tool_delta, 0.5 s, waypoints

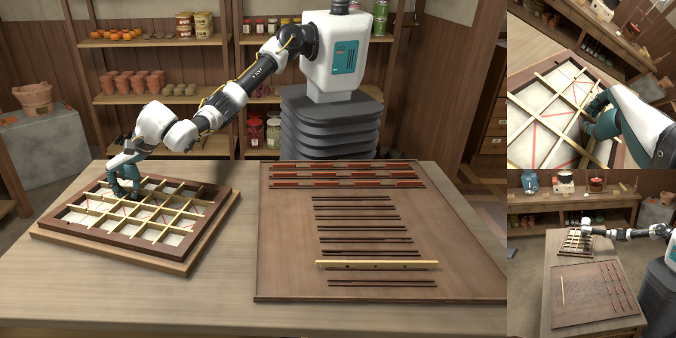R -335 491 745, 0 100 -6, -98 2 19, 16, tips 15 31 124, 21 62 126, 4 62 125, -9 38 59, -21 38 55. Base. Camera 531, -1 50 87, 100 3 0

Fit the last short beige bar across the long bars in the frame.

R510468468501500489499t500500500i500500500m500500500r500500500l501500500 B500500500
